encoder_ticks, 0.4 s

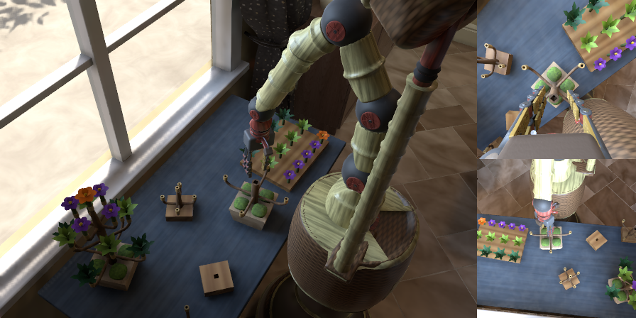R joints 2 5 20 132 1 22 32, 386 -10 251, 0 0 -100, -57 -82 0, 49. Torso joints 256. Base. Camera -84 839 1390, 36 -56 -75, -82 -56 3
2071,2109,2276,3548,2056,2303,2412,49,256,0,0,2048

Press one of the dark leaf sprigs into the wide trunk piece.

2188,2202,2267,3432,2050,2339,2287,89,256,0,0,2048
